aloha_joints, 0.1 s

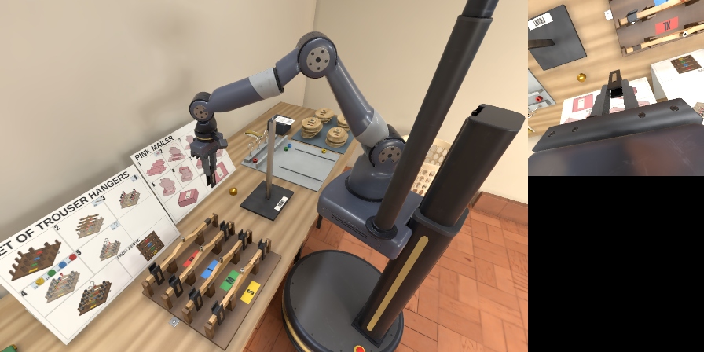R joints -45 49 62 0 68 29, 459 394 244, 0 0 -100, -27 96 0, 23. Torso joints 544. Base. Camera -172 795 776, 55 -58 -60, -71 -70 4
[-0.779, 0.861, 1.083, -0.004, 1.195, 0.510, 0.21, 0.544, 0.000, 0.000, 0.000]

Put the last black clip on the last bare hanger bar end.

[-0.867, 0.929, 1.056, 0.000, 1.149, 0.596, 0.00, 0.544, 0.000, 0.000, 0.000]
